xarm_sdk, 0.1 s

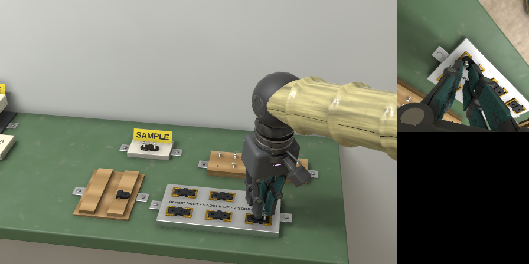R 813 -117 848, 12 12 -99, -69 73 0, 12. Camera -6 -358 1533, 77 34 -54, 41 -91 0
arm.set_servo_cartesian([813.5, -116.7, 847.6, 179.9, 9.8, -136.7])
arm.set_gripper_position(92)

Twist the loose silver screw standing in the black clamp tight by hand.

arm.set_servo_cartesian([808.2, -114.0, 846.2, 179.9, 9.8, -116.3])
